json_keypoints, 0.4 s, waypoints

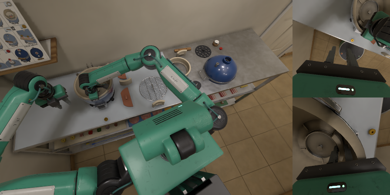R 559 193 99, 0 1 -100, -97 23 0, 19. L 478 325 318, -1 0 -100, 0 -100 0, 34. Base. Camera 63 87 940, 37 -19 -91, -48 -87 -1
{"right": {"points": [558.9, 191.9, 218.8, 577.9, 188.8, 98.7, 540.0, 197.6, 98.8]}, "left": {"points": [478.7, 325.9, 438.1, 478.1, 298.2, 318.2, 478.0, 352.7, 318.0]}, "base": [0.0, 0.0, 0.000]}

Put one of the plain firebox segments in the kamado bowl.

{"right": {"points": [558.7, 183.3, 308.8, 577.6, 180.5, 188.8, 539.5, 188.6, 188.9]}, "left": {"points": [478.7, 325.8, 438.0, 478.2, 298.3, 318.1, 478.2, 352.7, 317.9]}, "base": [0.1, 0.1, 0.000]}
